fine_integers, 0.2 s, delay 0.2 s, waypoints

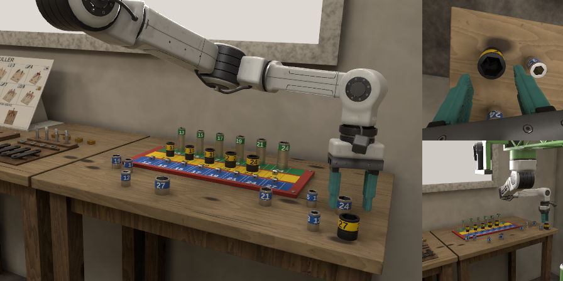R 567 -459 56, -6 -2 -100, -34 94 0, 55. Base. Camera -248 -522 356, 88 40 -24, 42 -91 4
56734,-45862,5569,5269,-30304,165,5500,0,0,0

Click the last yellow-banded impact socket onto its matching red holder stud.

55693,-46194,1886,5349,-30818,-13,5500,9,-4,-4
